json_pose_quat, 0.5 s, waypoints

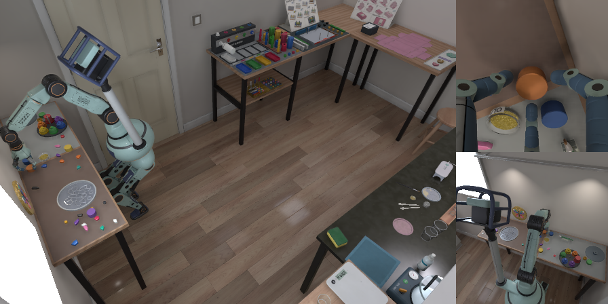R 493 49 33, 1 0 -100, 55 -84 0, 55, tips 0 -36 146, 31 18 146, -31 17 147. Base. Camera 294 1712 1411, -42 -56 -71, -80 59 1
{"arm": {"position": [0.493, 0.049, 0.033], "rotation": [0.000, -0.958, -0.286, -0.003], "gripper": 0.055, "thumb": [0.000, -0.036, 0.146], "index": [0.031, 0.018, 0.146], "middle": [-0.031, 0.017, 0.147]}, "base": [0.000, 0.000, 0.000]}

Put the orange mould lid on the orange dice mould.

{"arm": {"position": [0.493, 0.049, 0.023], "gripper": 0.039, "thumb": [0.000, -0.027, 0.146], "index": [0.024, 0.014, 0.146], "middle": [-0.023, 0.013, 0.147]}}
